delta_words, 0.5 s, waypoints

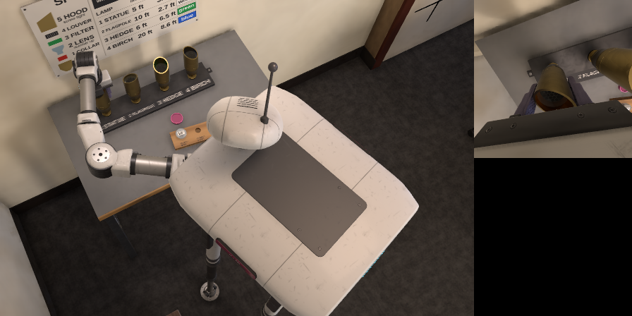R -434 1586 953, 0 100 0, 90 0 43, 57. Base. Camera 1719, 4 91 41, 100 -5 0

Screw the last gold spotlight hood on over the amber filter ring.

R down 1 cw 1 open 11 B500500500
